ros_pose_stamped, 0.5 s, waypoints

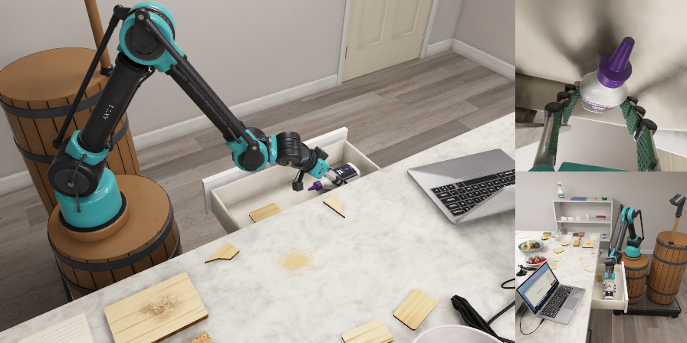R 477 642 51, 0 71 -70, -100 0 -1, 64. Camera 1267 -75 969, -66 37 -65, 50 87 -1
pose: {position: {x: 0.4771, y: 0.6424, z: 0.0510}, orientation: {x: -0.654, y: 0.652, z: 0.270, w: 0.274}}
gripper: {position: 0.0642}

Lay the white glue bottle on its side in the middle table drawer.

pose: {position: {x: 0.4774, y: 0.6416, z: 0.0269}, orientation: {x: -0.655, y: 0.652, z: 0.268, w: 0.272}}
gripper: {position: 0.0547}
